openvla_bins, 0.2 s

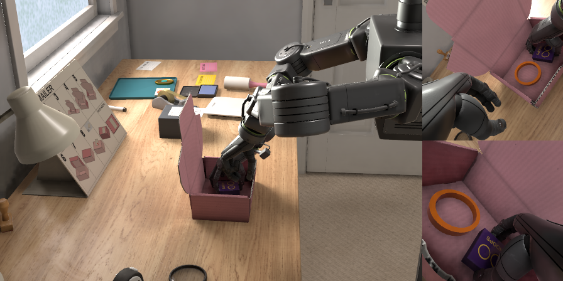R 48 128 1660, 2 90 43, -100 5 -6, 49, tips 14 9 104, 20 70 105, 5 70 106, -8 36 47, -18 35 43. L 75 84 1421, 21 92 34, 90 -4 -44, 18, tips 13 -24 104, 20 -54 105, 5 -55 105, -8 -34 55, -18 -33 50. Base. Camera 1590, -2 -90 -43

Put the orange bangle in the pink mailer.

128 128 128 128 128 128 107 126 113 135 128 136 130 128 135 130 128 128 128 128 128 128 128 128 128 128 128 128 85 128 133 128 128 123 128 128 123 128 128 128 128 128 128 128 128 128 128
